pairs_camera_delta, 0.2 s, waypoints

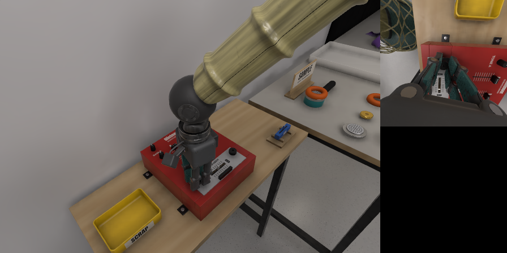R 17 124 570, 5 75 66, -49 -56 67, 18. Camera 564, -6 -75 -65

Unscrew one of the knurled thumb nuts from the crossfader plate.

position x=+1 y=+0 z=+0 rotation rx=-1.3 ry=-17.0 rz=-15.4 grip=-8
